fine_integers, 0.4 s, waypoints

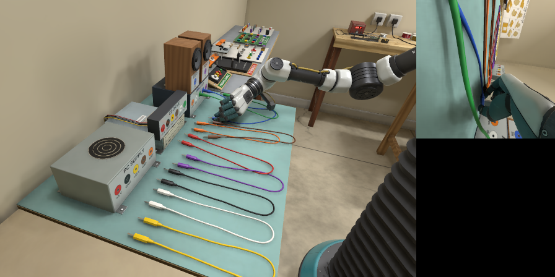R 624 -388 12, 82 -14 -56, 22 97 8, 8, tips 15 30 124, 15 62 125, 6 44 74, -10 40 66, -22 39 60. Base. Camera 776 351 464, -13 -80 -59, -99 12 6
62437,-38785,1244,2880,21469,-479,755,1462,3043,12449,1531,6199,12522,648,4396,7394,-997,3986,6605,-2175,3858,5987,0,0,0

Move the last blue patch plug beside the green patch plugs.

62384,-38739,926,2869,21459,-492,857,1508,2986,12450,1532,6399,12522,643,4386,7393,-1001,3980,6599,-2140,3861,5951,18,-6,3
